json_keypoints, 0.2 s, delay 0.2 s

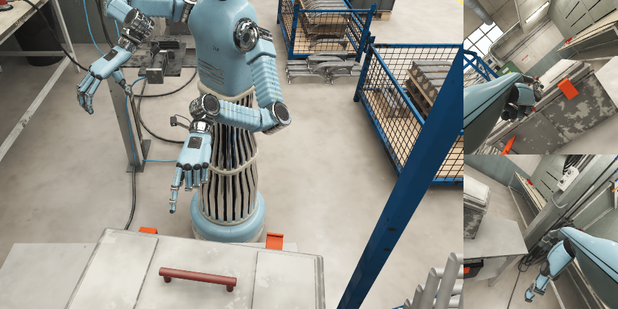R 592 87 411, 0 0 -100, 100 0 0, 108, tips 16 23 126, 25 155 127, 7 155 127, -11 156 122, -28 156 103. L 609 464 301, 20 16 -97, -78 -57 -26, 0, tips 35 -118 86, 32 -166 127, 6 -63 69, -9 -58 64, -21 -58 56. Camera 967 988 1012, -52 -52 -68, -70 71 0
{"right": {"points": [592.1, 87.1, 530.6, 528.1, 86.9, 410.7, 656.1, 86.9, 410.6], "thumb": [16.1, 22.8, 126.3], "index": [24.9, 155.3, 127.3], "middle": [6.5, 155.1, 127.3], "ring": [-11.4, 155.8, 122.5], "little": [-28.0, 155.9, 103.0]}, "left": {"points": [584.7, 444.9, 417.5, 601.3, 458.1, 298.9, 616.9, 469.5, 304.1], "thumb": [34.7, -118.4, 85.9], "index": [32.0, -166.5, 127.2], "middle": [6.0, -62.6, 68.9], "ring": [-9.1, -57.5, 63.7], "little": [-21.1, -57.9, 56.2]}}

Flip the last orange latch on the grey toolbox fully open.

{"right": {"points": [592.4, 86.7, 530.6, 528.3, 86.6, 410.7, 656.3, 86.7, 410.5]}, "left": {"points": [637.2, 408.5, 413.3, 654.3, 421.6, 294.8, 669.9, 433.0, 300.0], "thumb": [34.6, -118.4, 85.9], "index": [32.0, -166.2, 127.3], "middle": [6.0, -62.4, 69.0], "ring": [-9.3, -57.5, 63.8], "little": [-20.5, -57.8, 56.3]}}
